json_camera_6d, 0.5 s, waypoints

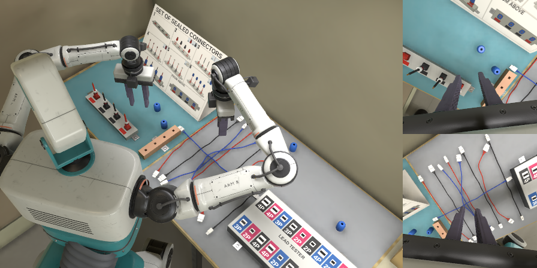R 65 -19 1351, 0 59 81, 9 81 -59, 24. L -222 -114 1526, 0 59 81, 99 12 -8, 42. Base. Camera 1278, 0 -59 -81
{"right": {"position": [0.065, -0.019, 1.351], "rotation": [0.996, -0.072, 0.049, 0.087, 0.806, -0.586], "gripper": 0.024}, "left": {"position": [-0.222, -0.114, 1.526], "rotation": [0.141, -0.801, 0.582, 0.990, 0.116, -0.080], "gripper": 0.042}, "base": [0.000, 0.000, 0.000]}

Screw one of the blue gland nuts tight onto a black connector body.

{"right": {"position": [0.065, -0.019, 1.351], "rotation": [0.996, -0.071, 0.050, 0.087, 0.806, -0.585], "gripper": 0.024}, "left": {"position": [-0.140, -0.062, 1.546], "rotation": [-0.330, -0.765, 0.553, 0.944, -0.272, 0.187], "gripper": 0.042}, "base": [0.000, 0.000, 0.000]}
